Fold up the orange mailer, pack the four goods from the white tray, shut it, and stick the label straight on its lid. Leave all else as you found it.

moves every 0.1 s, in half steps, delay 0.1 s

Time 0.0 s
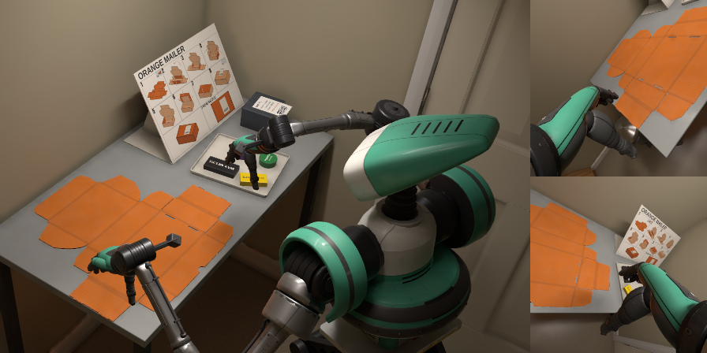C540 R523786593501600499440501580096t515488623i521606624m504606625r487607622l472604602e612750613 L456809512499600500560500420096t515512623i521394624m504394625r487393622l472396602e521801438

hold
B502501505
B506505517
B511510532
B516514547
L494504498 B520517558
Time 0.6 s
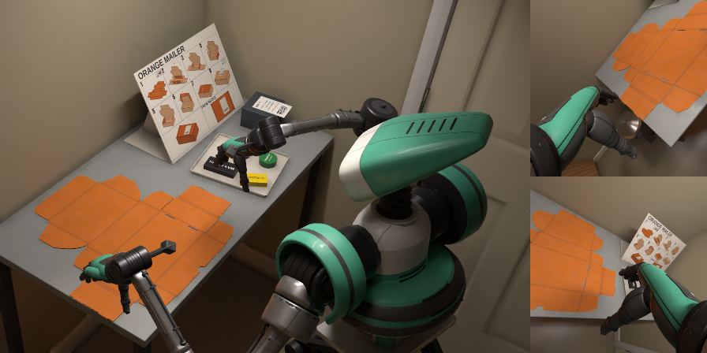C540 R510786585500600499433501574096t515488623i521606624m504606625r487607622l472604602e597750614 L451808499499600500567500426096t515512623i521394624m504394625r487393622l472396602e521801431

B523520565
B523521568
B522520566
B520517559
B517514549
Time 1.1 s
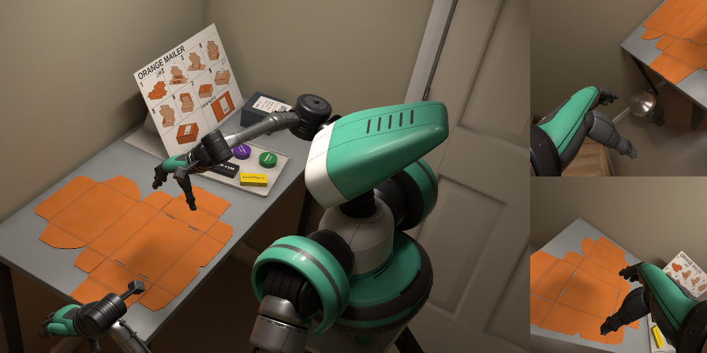C540 R477786560501600500417501556096t515488623i521606624m504606625r487607622l472604602e555750609 L441809462500600500583500444096t515512623i521394624m504394625r487393622l472396602e526801414

B512510535
B507506518
hold
hold
hold
